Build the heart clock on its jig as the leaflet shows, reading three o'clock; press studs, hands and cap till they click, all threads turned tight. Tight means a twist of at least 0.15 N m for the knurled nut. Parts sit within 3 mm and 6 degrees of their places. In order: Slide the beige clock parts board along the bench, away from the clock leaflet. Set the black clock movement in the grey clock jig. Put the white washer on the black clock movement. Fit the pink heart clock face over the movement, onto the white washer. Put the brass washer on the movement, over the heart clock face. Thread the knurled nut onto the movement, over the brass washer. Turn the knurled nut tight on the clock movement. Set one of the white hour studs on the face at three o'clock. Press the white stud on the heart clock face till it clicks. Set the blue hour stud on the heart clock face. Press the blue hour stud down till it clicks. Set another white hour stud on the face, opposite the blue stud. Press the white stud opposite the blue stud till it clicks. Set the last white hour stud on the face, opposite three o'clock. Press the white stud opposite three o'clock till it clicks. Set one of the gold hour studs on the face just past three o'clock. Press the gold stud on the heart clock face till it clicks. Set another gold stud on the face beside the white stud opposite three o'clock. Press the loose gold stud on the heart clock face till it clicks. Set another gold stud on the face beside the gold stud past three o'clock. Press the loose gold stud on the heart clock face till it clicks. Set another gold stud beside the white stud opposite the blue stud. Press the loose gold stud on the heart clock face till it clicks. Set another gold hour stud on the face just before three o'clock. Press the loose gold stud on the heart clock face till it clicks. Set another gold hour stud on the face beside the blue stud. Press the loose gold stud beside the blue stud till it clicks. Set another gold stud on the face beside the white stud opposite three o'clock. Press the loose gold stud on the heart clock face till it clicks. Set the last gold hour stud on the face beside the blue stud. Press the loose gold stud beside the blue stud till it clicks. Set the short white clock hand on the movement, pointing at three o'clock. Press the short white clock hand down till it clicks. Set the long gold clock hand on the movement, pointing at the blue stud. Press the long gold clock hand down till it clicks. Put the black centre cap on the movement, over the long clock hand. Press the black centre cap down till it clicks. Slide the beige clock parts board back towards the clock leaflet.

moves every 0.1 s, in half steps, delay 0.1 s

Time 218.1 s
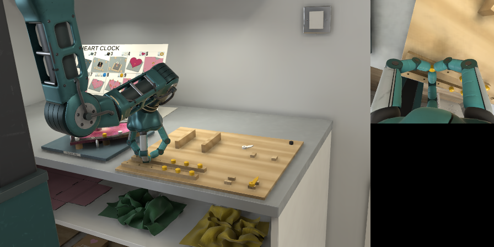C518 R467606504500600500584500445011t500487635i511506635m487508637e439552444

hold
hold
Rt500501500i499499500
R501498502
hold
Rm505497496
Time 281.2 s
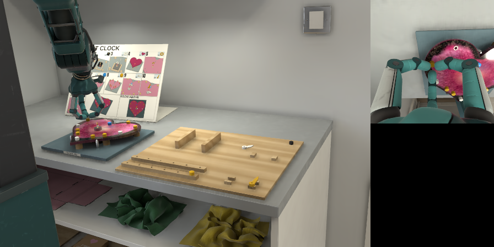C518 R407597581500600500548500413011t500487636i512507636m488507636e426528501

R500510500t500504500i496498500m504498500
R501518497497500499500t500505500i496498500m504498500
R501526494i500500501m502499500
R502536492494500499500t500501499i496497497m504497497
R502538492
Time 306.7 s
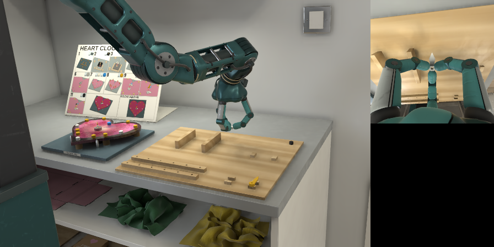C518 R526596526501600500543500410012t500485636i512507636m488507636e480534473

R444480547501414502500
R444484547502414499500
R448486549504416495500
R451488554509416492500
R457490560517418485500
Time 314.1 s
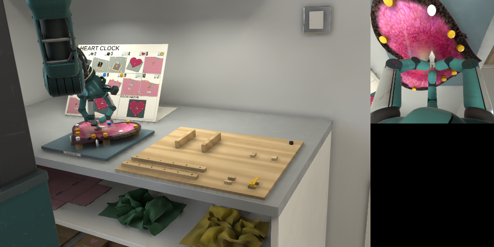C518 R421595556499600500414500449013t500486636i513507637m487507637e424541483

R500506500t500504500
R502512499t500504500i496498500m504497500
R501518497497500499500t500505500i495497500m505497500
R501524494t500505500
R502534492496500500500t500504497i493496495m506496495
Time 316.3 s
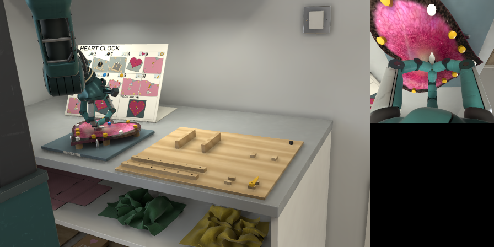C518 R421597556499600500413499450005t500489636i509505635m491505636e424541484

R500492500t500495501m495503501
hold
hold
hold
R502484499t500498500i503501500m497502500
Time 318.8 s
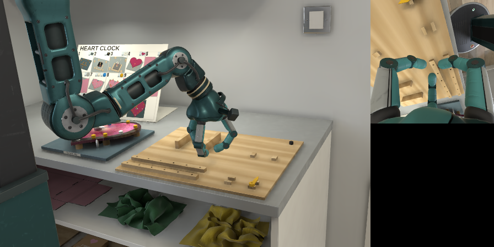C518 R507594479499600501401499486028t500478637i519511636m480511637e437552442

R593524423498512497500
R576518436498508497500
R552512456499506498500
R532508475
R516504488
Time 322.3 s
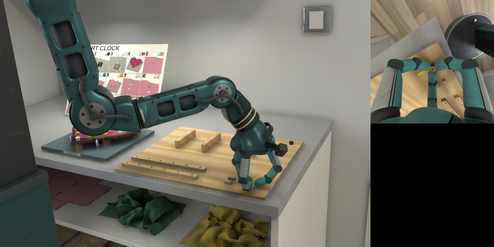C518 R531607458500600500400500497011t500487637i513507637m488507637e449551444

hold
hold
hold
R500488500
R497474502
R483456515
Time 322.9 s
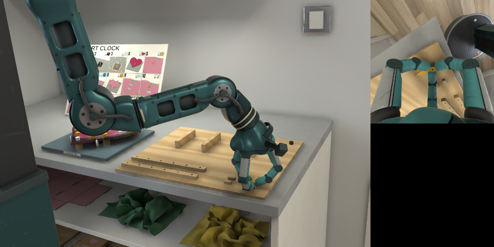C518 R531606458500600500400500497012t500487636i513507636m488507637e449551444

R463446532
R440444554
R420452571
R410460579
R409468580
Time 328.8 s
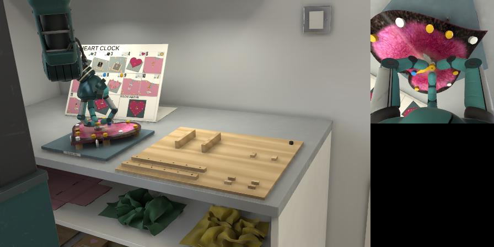C518 R421596556500600500400500505023t500480636i517510636m483510637e422534493

hold
hold
Rt500505501i496498501m504497500
hold
Rt500505500i496498500m504497500
Rt500505500i495497500m505497500
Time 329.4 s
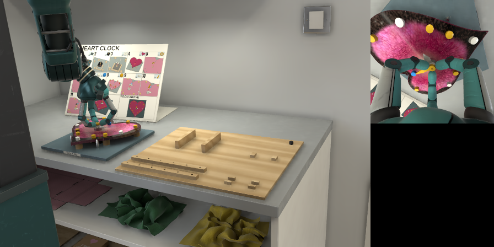C518 R421596556500600500400500505015t500484637i514508637m486508637e422534494

Rt500504500i495497500
Rt500499500i499500500m501500500
Rt500499499i499500498m501500499
hold
hold
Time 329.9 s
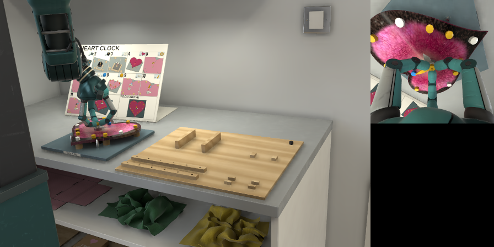C518 R421596556500600500400500505011t500485637i512507637m488507637e422534493

hold
R502500499500496500500
R502500499500492500500
hold
hold
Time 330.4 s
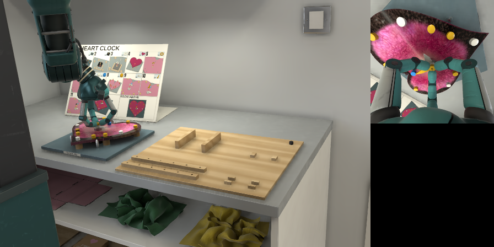C518 R421596556500600500400500502011t500485636i512507636m488507637e422534493

hold
Rt500499500i501500500m499500499
R500500500t500497500i503502500m497502500
Rt500495500i505503500m495503500
hold
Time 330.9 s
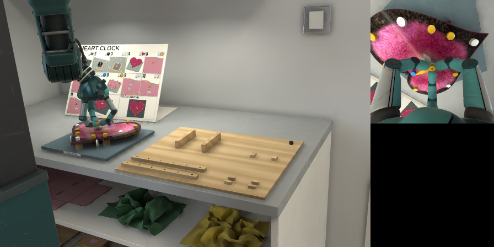C518 R421596556500600500400500502015t500484637i514508636m487508637e422534493

hold
hold
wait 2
R500492500
R500484500
R500488500
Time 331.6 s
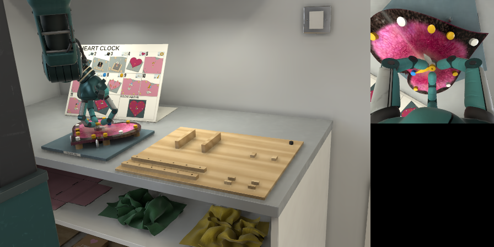C518 R421596556500600500400500502023t500480636i517510637m483510637e422534493

hold
hold
R500504500
R500508500500504500500
R500508500
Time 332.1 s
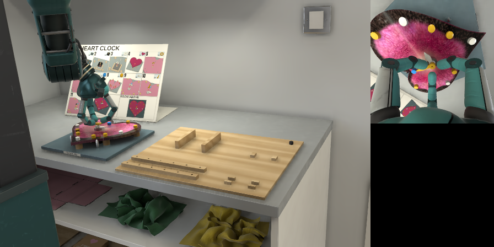C518 R421595556500600500400500502023t500480636i517510637m483510637e422534493

R502506499500504500500
R500506500
R500504500
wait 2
Rt500506500i495497500m505497500
hold
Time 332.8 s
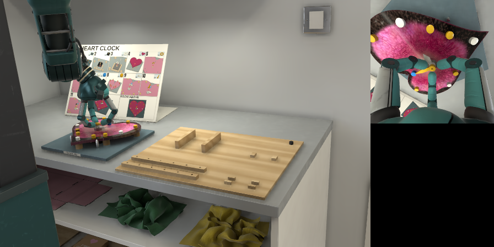C518 R421596556500600500400500505023t500480636i517510637m483510637e422534493

hold
Rt500504500i495497500m505497500
Rt500504500i495497500m505497500
Rt500499500i499499499m501499499
Rt500499499
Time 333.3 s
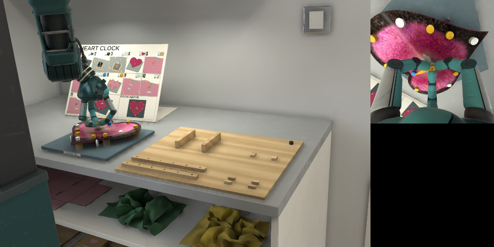C518 R421596556500600500400500505010t500487637i512507638m489507638e422534493

R500502500
hold
hold
hold
R500500500500492500500
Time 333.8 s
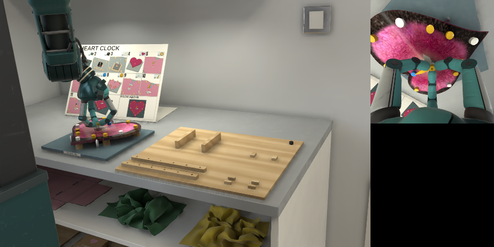C518 R421596556500600500400500504011t500486636i512507637m488507637e422534493

R500500500500484500500
R500500500500482500500
R500500500500484500500
R500500500500490500500i500499499
hold
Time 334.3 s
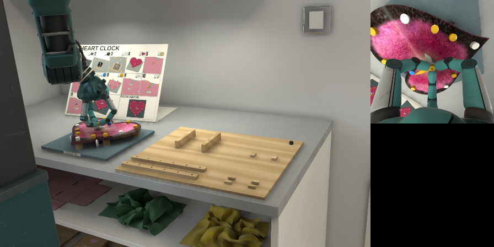C518 R421596556500600499400500492011t500486636i512507637m488507637e422535491

hold
hold
Ri500500501m500500501
Rt500499500i501500500m499501500
Rt500498500i502501500m498501500
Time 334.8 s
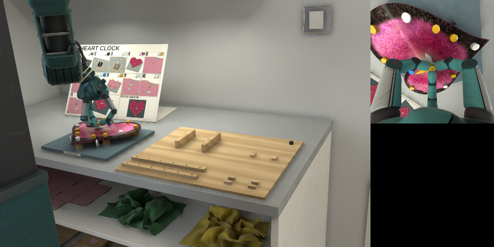C518 R421596556500600500400500491012t500486636i512507636m488507637e422536491

Rt500497500i502501500m498501500
Rt500496500i503502500m497502500
Rt500496500i503502500m496502500
hold
hold
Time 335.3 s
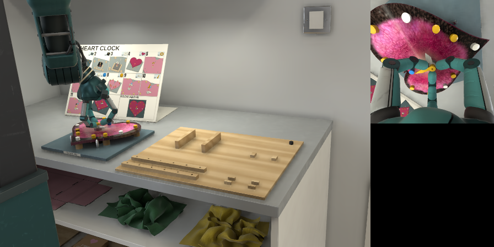C518 R421596556500600500400500491020t500481636i515509637m485509637e422536491

hold
R500494500m500500499
R500486500
R499486498
R501492497
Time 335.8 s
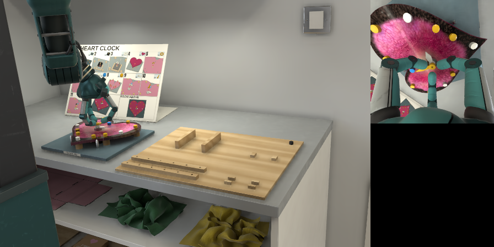C518 R421595556500600500400500491023t500480636i517510637m483510636e422536491

R502498499
hold
hold
Rt500505500i496497500m504498500
R500498500
R500496500t500505500i496497500m504498500
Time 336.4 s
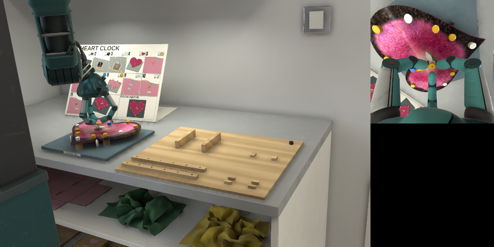C518 R421594556500600500400500491019t500482636i515509637m485509636e422536491

Rt500504500i495497500m504498500
R500500500t500504500m504498500
R500506500t500504500i495497500m504498500
R500512500t500504500i495497500m504498500
R501518497t500504500i495497500m504498500
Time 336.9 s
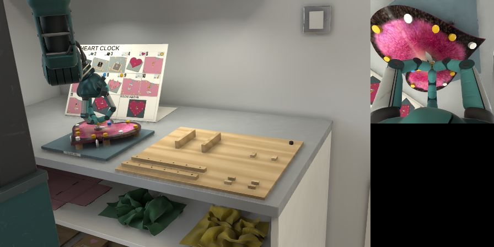C518 R421594556500600500400500491006t500488636i509505637m490506636e422536491

R501524494497500499500t500504500i496498500m504498500
R501532494494500499500t500504500m504498500
R501536494
R501534494
R502522496498500501500
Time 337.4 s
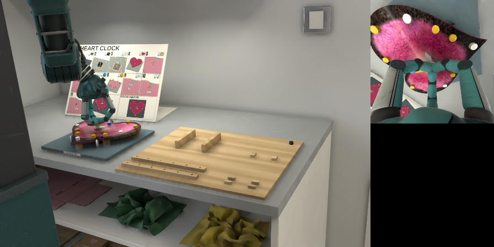C518 R421595556501600500400500491001t500491636i507504636m492505636e422534492

R502510499
R502508499t500504497i494496495m506496495
R502508499500500500500t500514488i481489482m519489482
Rt500522479i472484467m527484467
Rt500523478i471484464m528484465
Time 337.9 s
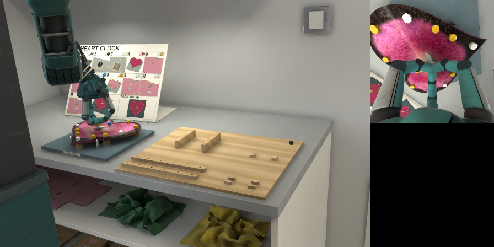C518 R421595556500600500400500491000t500493636i506503636m493504636e422536491

Rt500518484i476486474m524486475
R500506500t500507495i490495493m509495493
Rt500499500i500500499m500500499
R501504502t500498500i501501500m499501500
Rt500497500i502501500m498501500
R500500500t500497500i503502500m497502500
Rt500493500i507504501m494503501
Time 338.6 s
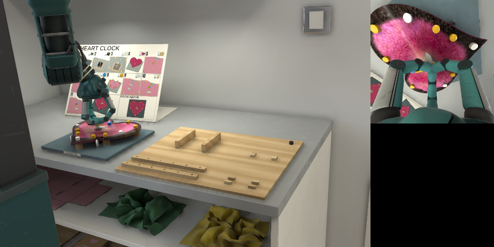C518 R421595556500600500400500491000t500491636i507504635m493504635e422536491

R500498500t500490500i510506500m491505501
Ri508505501
R500494500t500495501
R500492500
hold
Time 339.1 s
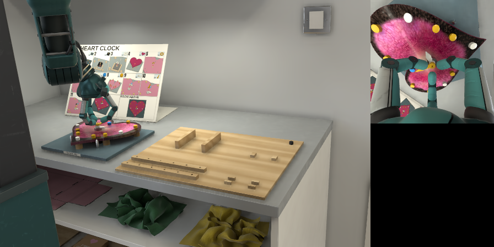C518 R421594556500600500400500491022t500481636i517510636m484509636e422536491

R500498500
hold
hold
R502482499
R509460499
R533436496
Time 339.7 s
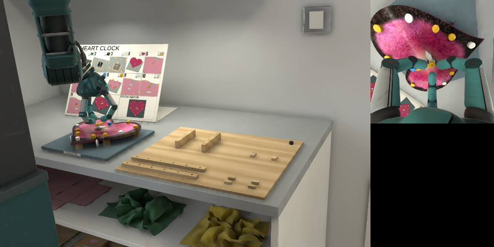C518 R421593556500600499400500491023t500480637i517510637m483510636e422536491

R560422494500498500500
R589428487
R610442483
R621456479500498500500
R622466473
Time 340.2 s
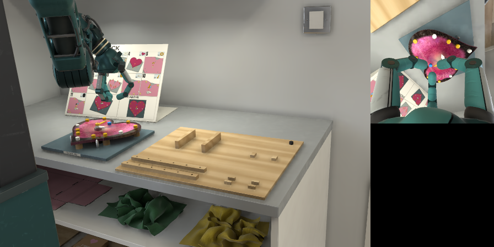C518 R437576554500600500401500490023t500480637i517510637m483510636e430538489

R624474468
R623482463499498498500
R620486458
R620490454499498498500
R619492449
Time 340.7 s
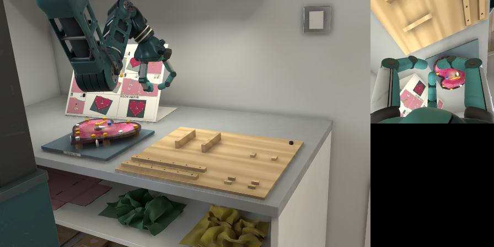C518 R474567544499600500401499488023t500480637i517510637m483510636e445540485

R616494444502498499500
R613496439502498499500
R610498434499498498500
R609500430499498498500
R605502427
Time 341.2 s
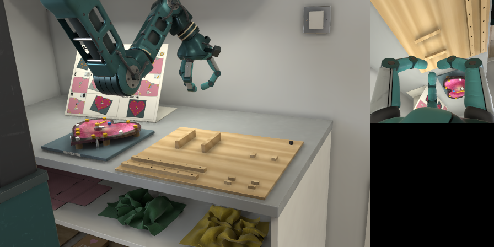C518 R506566528499600500401499486023t500480637i517510637m483510636e458542477

R600502426
R590502430500498500500
R565502445
R542502465501500497500
R518502484
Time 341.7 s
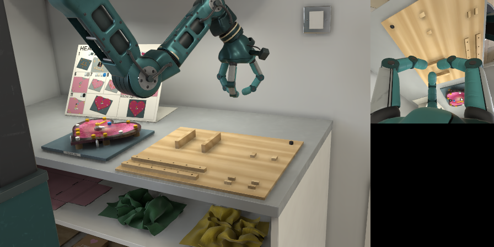C518 R531567509499600500401499485023t500480637i517510637m483510636e470541470

hold
hold
hold
hold
R500508500e501508502
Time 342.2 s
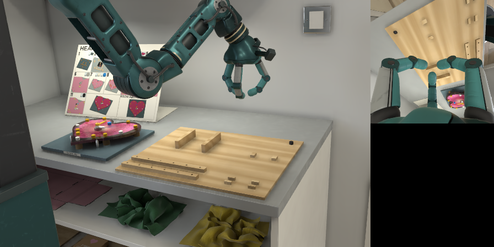C518 R533567507500600500401500485023t500480637i517510637m483510636e470541469

R500522500e501522502
R500536500e501534502
R500546500e499542498
R500552500e496544498
R500546500e499542498
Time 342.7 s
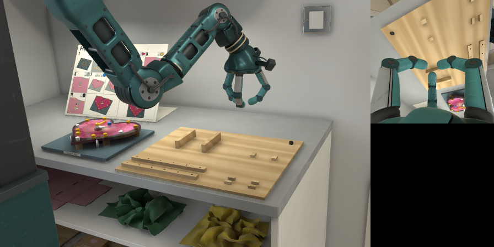C518 R533574507500600500401500485023t500480637i517510637m483510636e470548468

R500538500e501540502
R500538500e501540502
R500540500e500540500
R500540500e500540500
R500538500e501540502
